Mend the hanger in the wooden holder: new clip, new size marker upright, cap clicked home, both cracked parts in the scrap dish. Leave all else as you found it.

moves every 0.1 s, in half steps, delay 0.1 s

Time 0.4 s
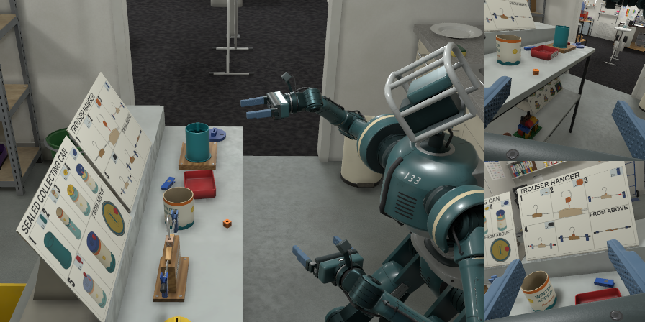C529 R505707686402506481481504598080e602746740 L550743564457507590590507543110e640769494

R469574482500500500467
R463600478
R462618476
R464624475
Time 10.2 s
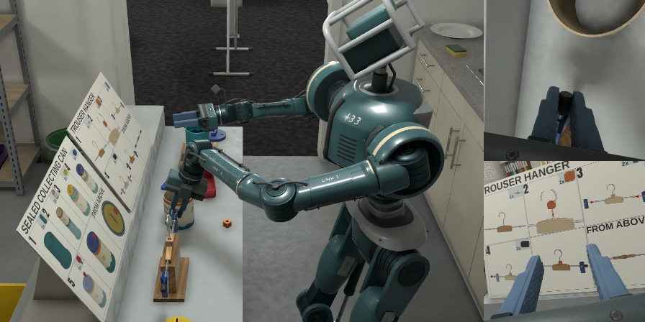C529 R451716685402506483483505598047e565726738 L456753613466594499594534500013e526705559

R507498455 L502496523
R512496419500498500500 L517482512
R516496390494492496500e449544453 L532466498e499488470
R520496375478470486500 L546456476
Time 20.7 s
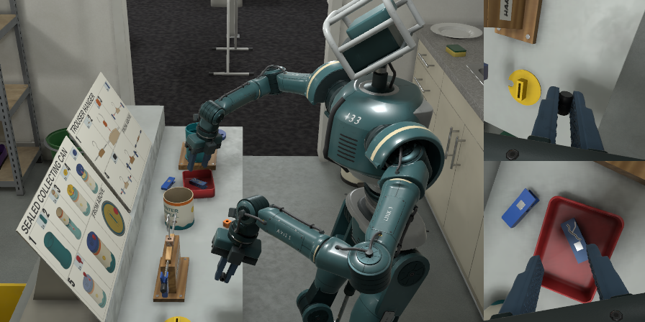C529 R462759688478597503587518545047e531702737 L491754543466594500594534501013e569706496

R425500505453574489500
R427510506455574484500
R431520504457572480500
R437528503462566481500
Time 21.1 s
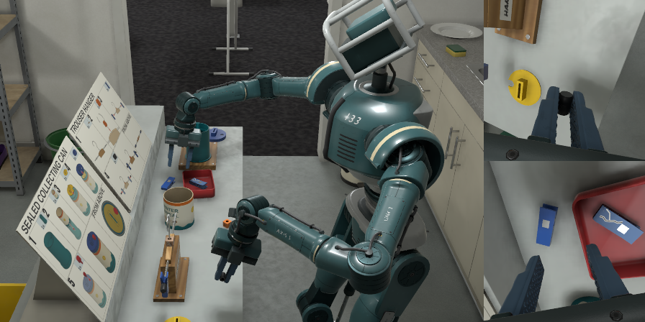C529 R449760689485597483599514495047e525707731 L491754543466594500594534501013e569706496

R456532501471552481500
R477530498480536485500
R492518497490520494500
hold
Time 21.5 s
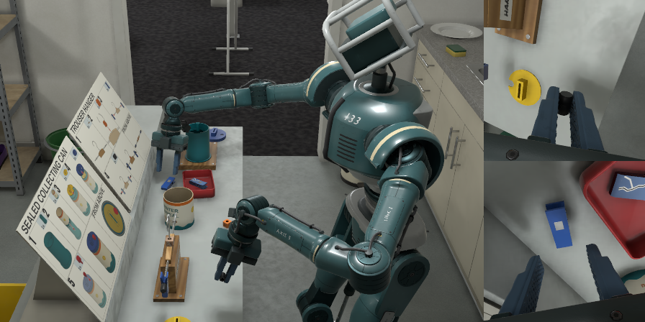C529 R442766689489595470594500465047e521711725 L491754543466594500594534501013e569706496

hold
R499514498502498499488
R498530496
R497540493500500500500
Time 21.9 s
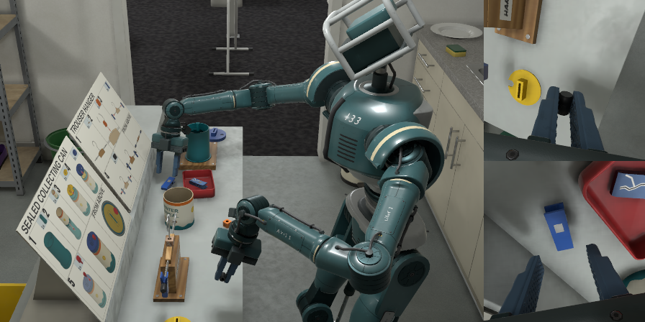C529 R442769689489595471594500465047e521712724 L491754543466594500594534501013e569706496

R497544495
R497538495
R497532495
R498518496
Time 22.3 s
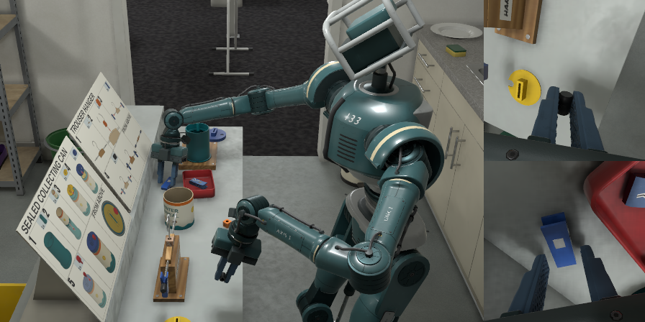C529 R441777687489595471594500465035e520716721 L491754543466594500594534501013e569706496

R499508498
R500502500
hold
R500500500501500502465
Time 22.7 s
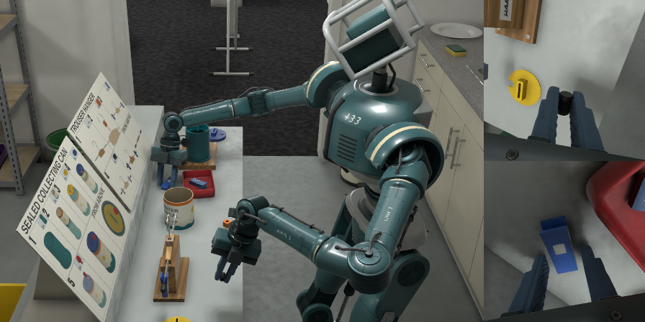C529 R441778687489595471594501465035e520716721 L491754543466594500594534501013e569706496

hold
R500500500500500500500
hold
hold
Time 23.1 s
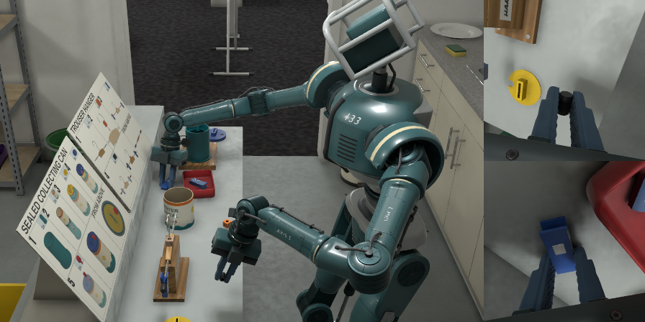C529 R441778687488595471594501465021e520716721 L491754543466594500594534501013e569706496

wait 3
R502480499
R501458497501500502500
R497432499501496511500
R496414497503490521500e518464538
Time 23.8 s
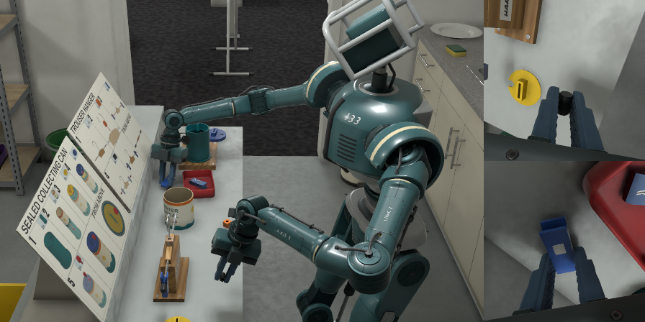C529 R441772687487595471594503465021e521713724 L491754543466594500594534501013e569706496

R497394490507482537500
R501384479511474555500
R504388467519468567500
R510398455525464570500
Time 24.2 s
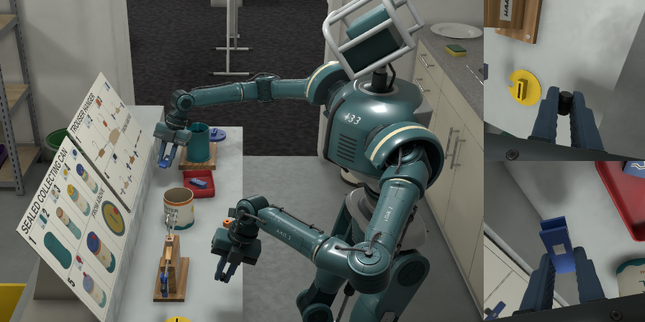C529 R441750684461588474592535481021e530704735 L491754543466594500594534501013e569706496

R513408445532464571500
R520422440538464570500
R524436431544466570500
R526448425552468566500
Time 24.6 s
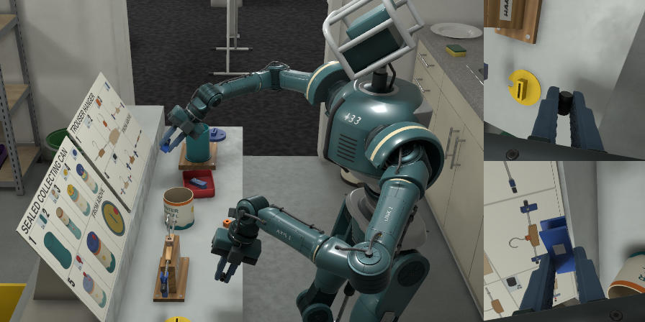C529 R445731672427565479563576517021e535701740 L491754543466594500594534501013e569706496

R531462416561474562500
R533474411565478557500
R534490404571482550500
R534508400574486540500
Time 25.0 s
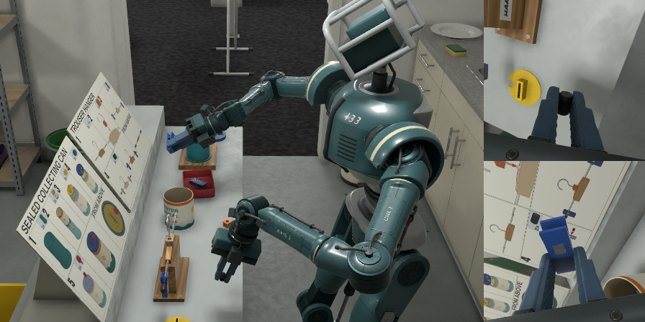C529 R452725655408536486521577561021e528713730 L491754543466594500594534501013e568706496

R534532400576488528500
R529552404572490516500
R519570415564492505500
R512584423556492496500e469532413
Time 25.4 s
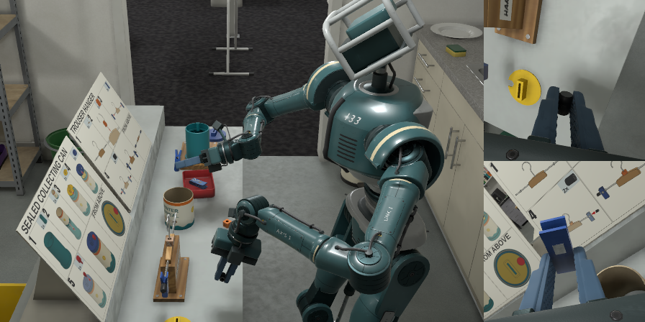C529 R459735632403526495503531595021e518726709 L491754543466594500594534501013e568706496

R503596437547492491500e480526425
R498600450537494489500e489524439
R495584467524496491500
R492558479514496493500
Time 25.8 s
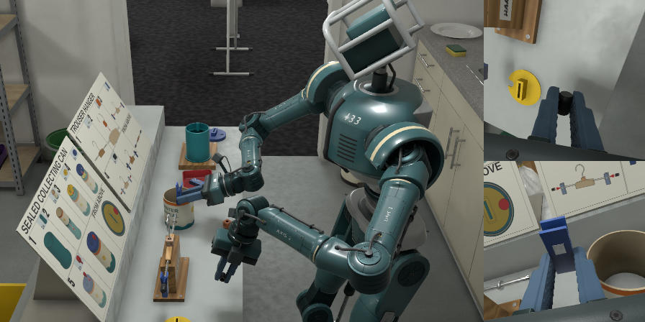C529 R459752621405532499501505600021e515731696 L491754543466594500594534501013e568706496

R494530492
R499510498
hold
R500500500
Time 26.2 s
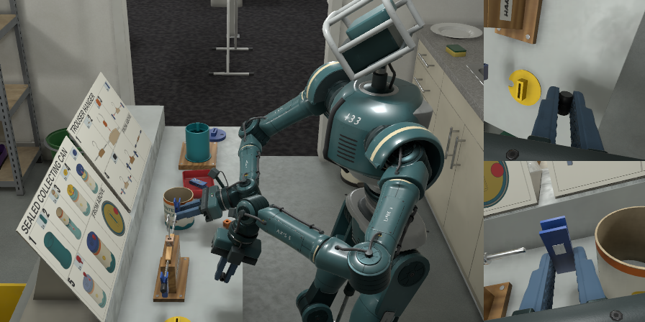C529 R458758620406534499499501600021e515731695 L491754543466594500594534501013e568706496

R499500498502500499500
R498500492
R499500485
R499500479500502500500
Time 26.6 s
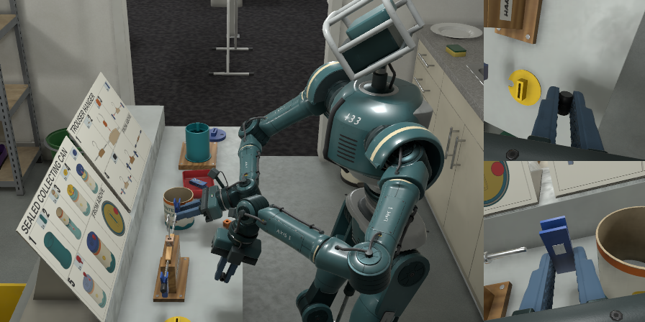C529 R458758618406534499499500600021e514732693 L491754543466594500594534501013e568706496

R498500477
R498500481
R500502482
R500500482
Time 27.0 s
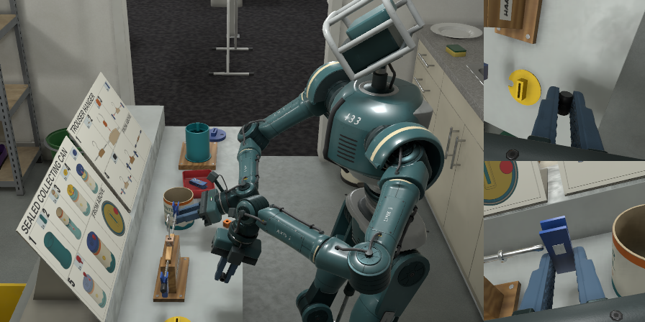C529 R457758614406534500500500600021e514733688 L491754543466594500594534501013e568706496

R500500478
R500500473
R501500471
R501500471
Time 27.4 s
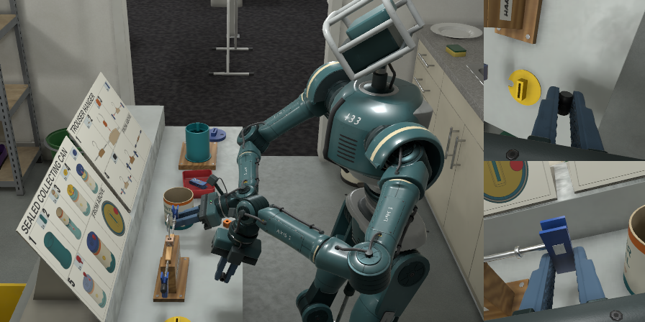C529 R457758608406534500500500600021e513733683 L491754543466594500594534501013e568706496

R501500475
R499500485
R498500492500500500512
R499500498
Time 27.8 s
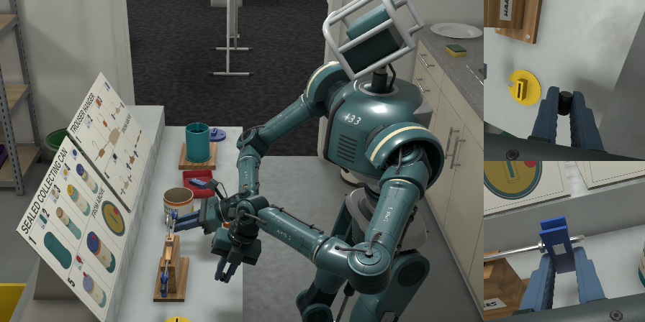C529 R457758605406534500500500600023e513734679 L491754543466594500594534501013e568706496

hold
hold
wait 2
R511496499
R524490500 L500496500
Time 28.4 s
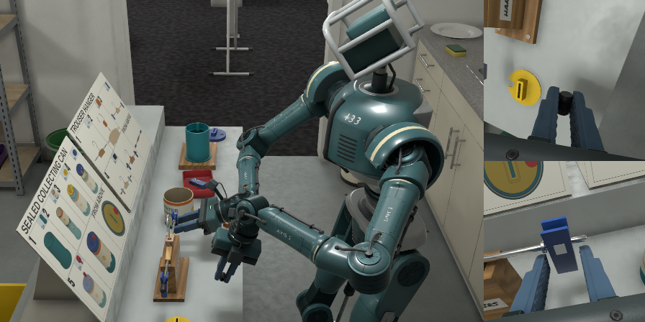C529 R457758605406534500500500600033e513734680 L491754543466594500594534501013e568706496

R542484500 L501480502
R555480500495502503514 L498460505
R563478492467510505500 L496434515
R566476484435522507500 L494414529
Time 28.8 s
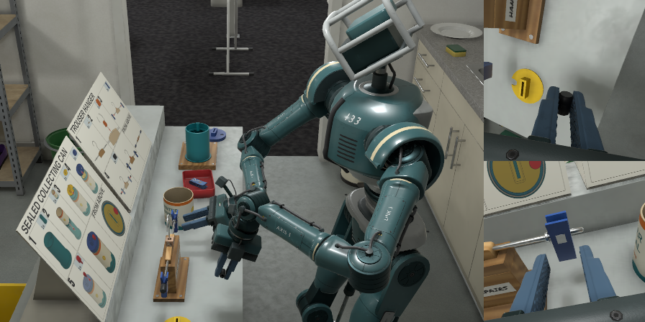C529 R467755605406533500501504600033e516737679 L491748544466594500594534501013e567703496

R555478476418528510500 L492410548e451466519
R543484470414526510500 L488416563e439466529
R533488467412524511500 L484426578e428470543
R527490465411524509500 L481436591e424476554
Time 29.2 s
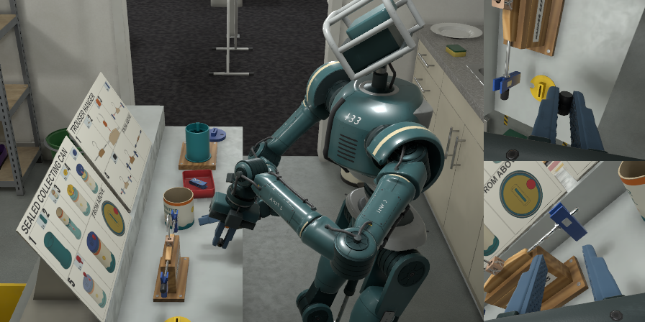C529 R479750598403526499517566573047e526746673 L488728557466594500594534501013e554697502

R521490461411522509500 L479446603e419474567
R516492459411520509500 L474460612
R510494460411518509500e536516460 L472478618
R508494461409516510500e535512461 L468492619
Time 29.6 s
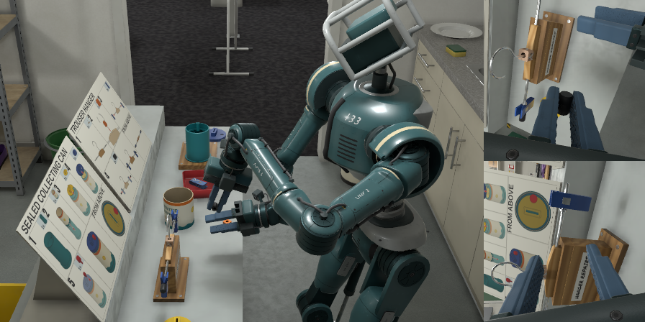C529 R482748590402519500519597515047e535751664 L483719581466594500594534501013e538692519

R503494461409514510500e531510463 L468508613
R501496460409514510500e530506461 L467524607
R494496461409512508500e526502461 L466540596
R490496460407510509500e522500463 L467556584
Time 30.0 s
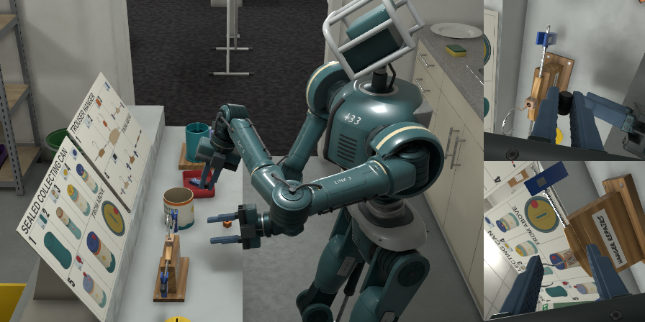C529 R482747581401511500510586450047e541752655 L477723604466594499594534501013e528692539

R485496463409508510500e515496466 L467568569501500502500
R478496464409506510500e492486469 L466580554
R467498467409504510500e481482474 L467590538
R457498474413502508500e486484476 L469592524
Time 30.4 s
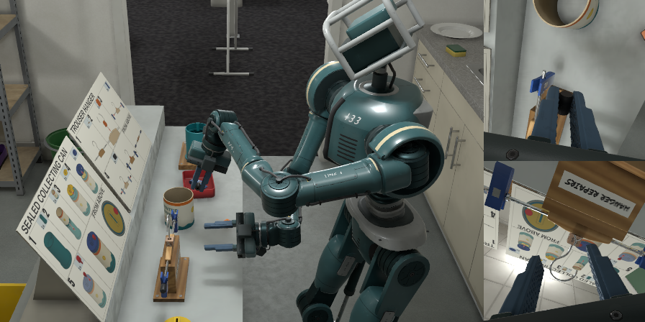C529 R478746575400505500502544410047e541750648 L471737615466594499594534501013e526698551

R456498483430500507500 L477574511
R463498491452500505500 L484554503
R479500497475500503500 L493530499
R493500499
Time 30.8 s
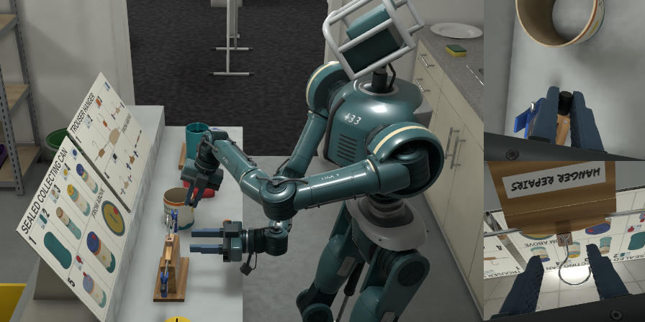C529 R469746572400500500500500400047e539748645 L466751618465594499594535501013e526704555

L499502498
hold
hold
L481504498
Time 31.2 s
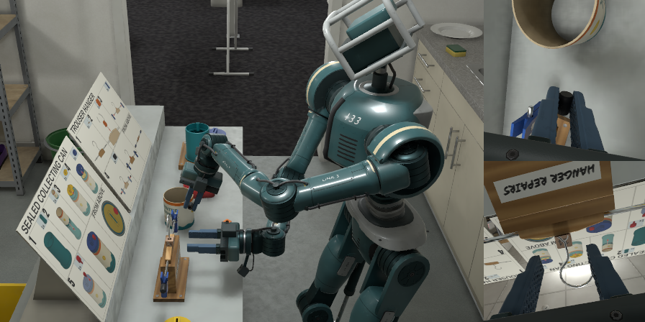C529 R469746572400500500500500400047e539748645 L466751617465594499594535501013e526704555

L463508496
L454508496
L460508495
L473504491
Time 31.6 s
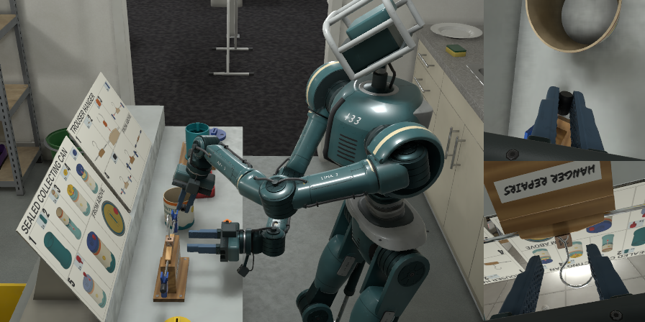C529 R469746572400500500500500400047e539748645 L458753617466594499594534501013e526703560

L486502485
L496500482
L500500482
L502500481
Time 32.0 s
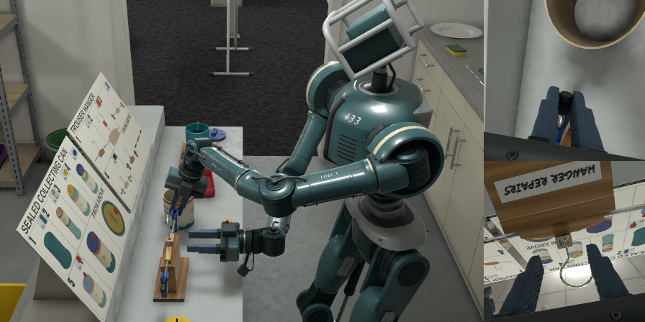C529 R469746572400500500500500400047e539748645 L456753614465594500594535501013e526703558

L500502478e501498479
L500502476e500494478
L499502479
L499502474
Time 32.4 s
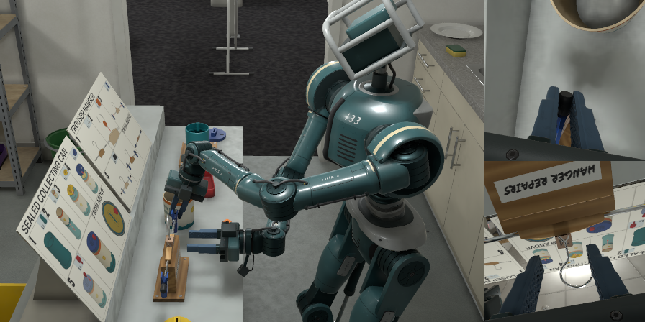C529 R469746572400500500500500400047e539748645 L456753611465594501594535500013e526703554

L499502470
L497504470
hold
L496504482
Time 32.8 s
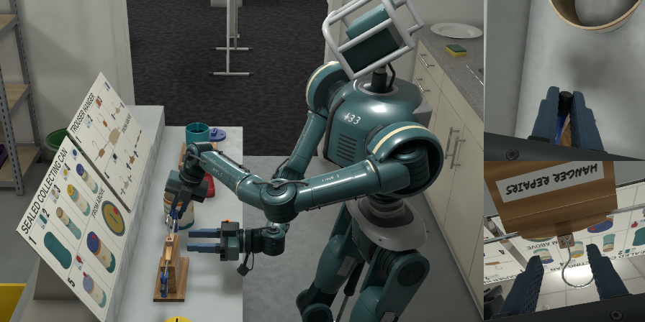C529 R469746572400500500500500400047e539748645 L456753610465594502594535500013e526703553

L497502493
L497500499
L499500503
L499500503
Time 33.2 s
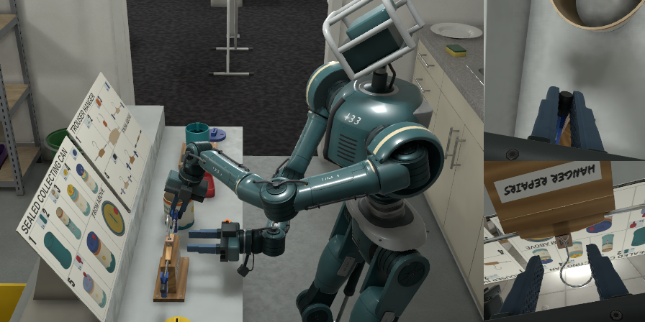C529 R469746571400500500500500400047e539748645 L456753610465594500594535501013e526703555

L499500503500498500519
hold
L500500500500500500500
L500500500
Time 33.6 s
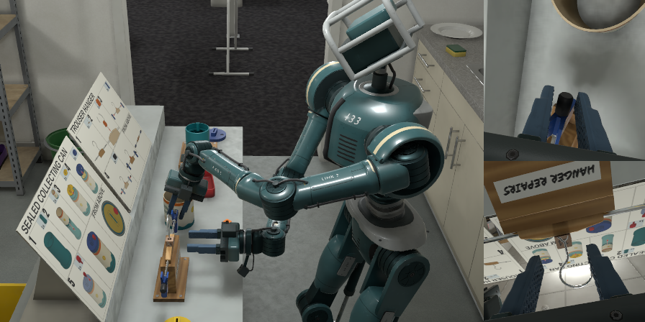C529 R469746572400500500500500400047e539748645 L456753611465594499594535502032e526703556

hold
hold
R487500500499500498486 L506484499
R471500500 L513466498500500500515
R460500499 L519444498
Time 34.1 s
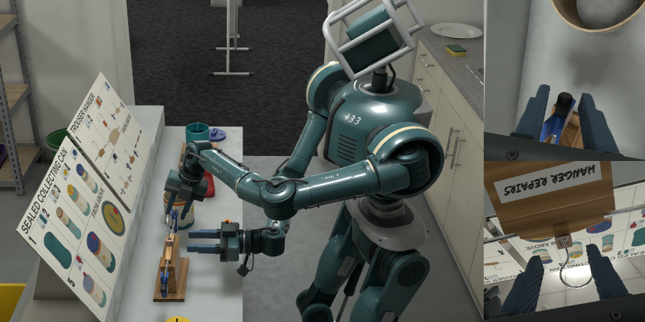C529 R467746572400500500500500400034e538747645 L457750611465594499594535501036e526702554

R458500500 L521432499
R462500500 L515420499e494458487
R469500499502498499500 L506418499
R482500500 L499432498
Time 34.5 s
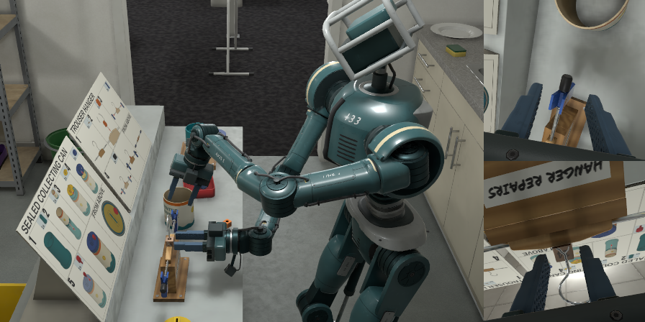C529 R459746572400500500500500400033e535745644 L460736610465594499594535501047e525694552

R491500500 L496454502
L496476502
hold
hold
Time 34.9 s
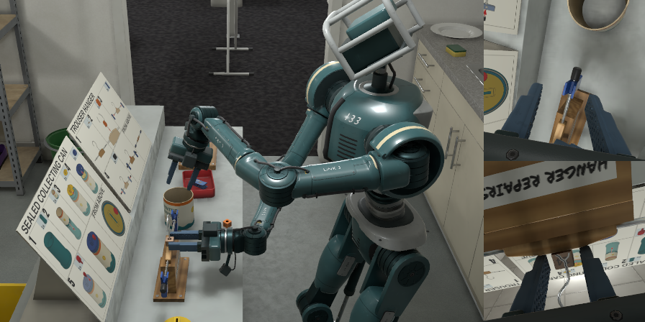C529 R458746572400501500500500400033e534744644 L460727611465594499594535501047e524691553

R500502500499500498475
hold
R500500500500500500500
hold
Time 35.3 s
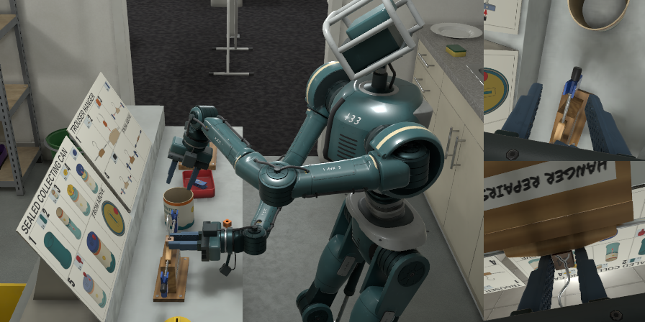C529 R457746571400501500500500400019e535744644 L460728611465594499594535501047e524691553

hold
hold
R500486500
R498472501494500501500
R497468504476500500500
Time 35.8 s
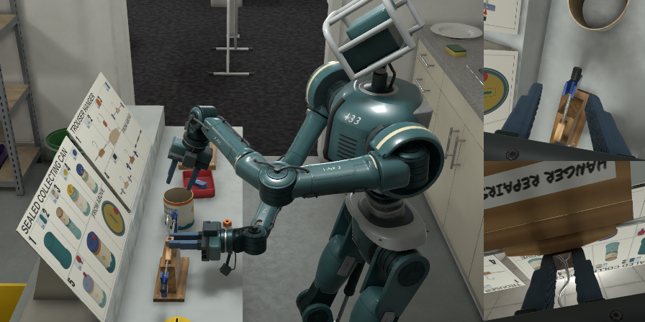C529 R458744571400501499501500400019e534744644 L460728611465594499594535501047e524691553

R498474505455500499500
R500480504440500500500
R501484506434500501500e505504502
R499486507434500501500e504504505
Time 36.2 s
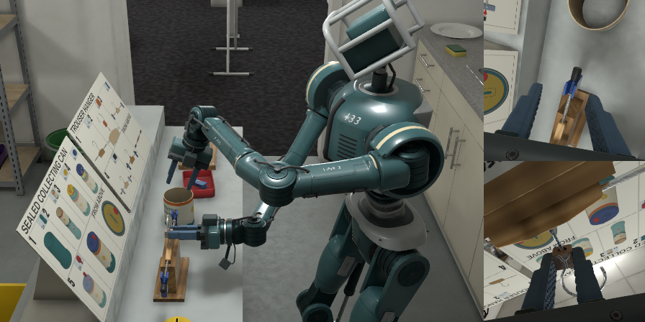C529 R457739573400501499501460408019e535745644 L460728611465594499594535501047e524691553

R498486510445500500500e504506505
R501482511480500501500
R502480513518500500500
R501480511547500500500
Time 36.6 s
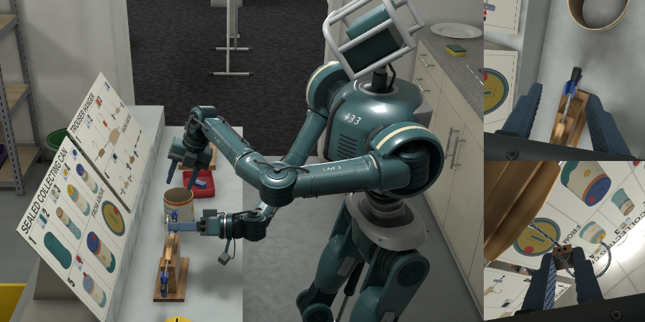C529 R457735575400501499501445417019e536746646 L460728611465594499594535501047e524691553

R499482507563502501500
R499486503569500500500
R500486500569500500500e478488506
R499486498571500499500e476486505
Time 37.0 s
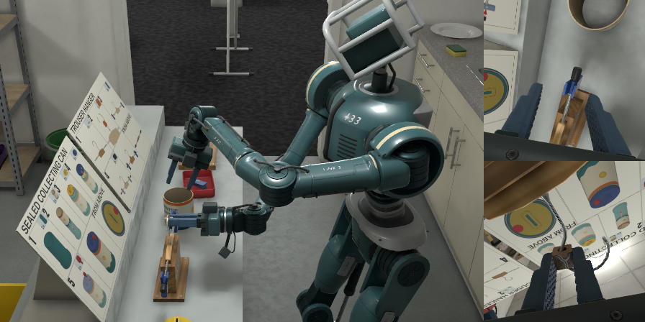C529 R457732576400501499501483401019e532745647 L460728611465594499594535501047e524691553

R499488498571500499500e477484502
R500488496569500500500
R499488494572500501500
R500490491571500499500
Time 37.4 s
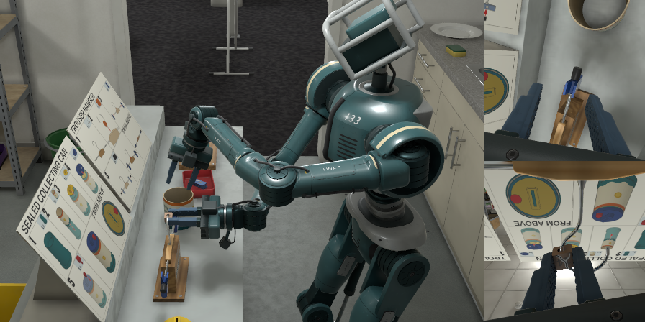C529 R457729575400501500501534406019e528741647 L460728611465594499594535501047e524691553

R500490491569500500500
R502490490569500500500
R500492491571500499500e476478496
R501494488571498499500
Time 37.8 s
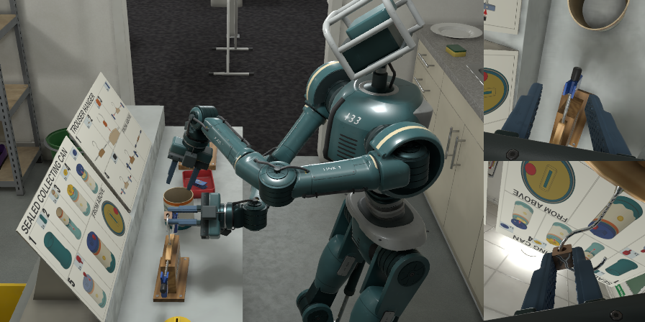C529 R457727573400501500501576435019e524738646 L460728611465594499594535501047e524691553

R498496487571500499500
R498498487571500499500
R500498487569500500500
R500500487569498500500
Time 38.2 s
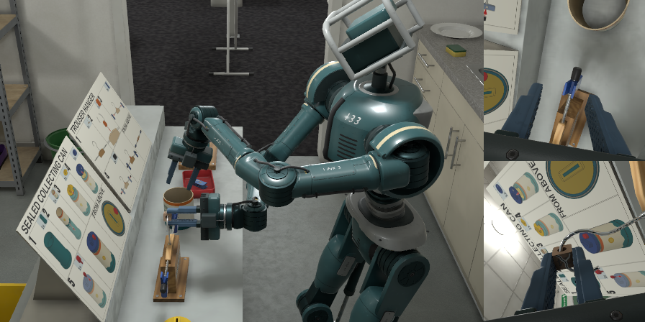C529 R457727570400501500501599488019e520733644 L460728611465594499594535501047e524691553

R500502487569498500500
R501504488571500499500
R501504488572500501500e486476489
R501506488569498500500e485476492
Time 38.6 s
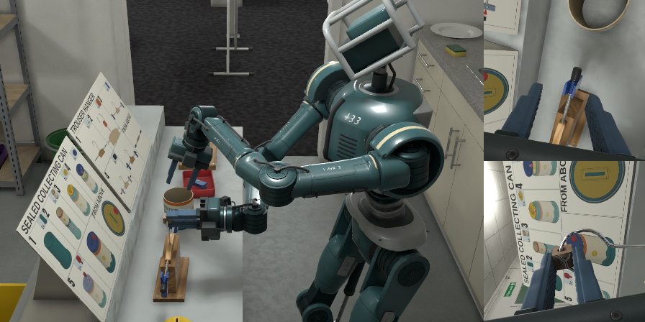C529 R457727568400501500501595532019e518729642 L460728611465594499594535501047e524691553

R499508489569500500500
R500510491569500500500
R500510491571500499500
R499510494571498499500
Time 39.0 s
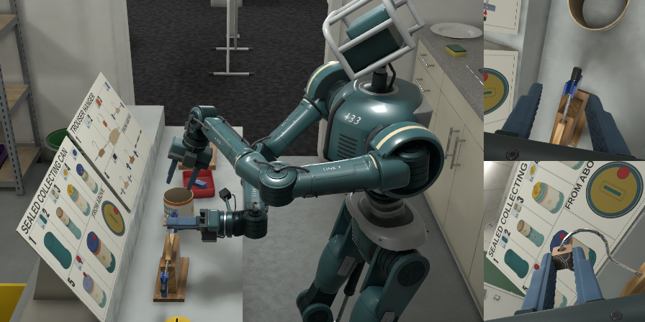C529 R458729566400500500500567574019e516725640 L460728611465594499594535501047e524691553

R500512496571500499500
R500516496569500500500
R500518496567500501500
R499524498553498499500
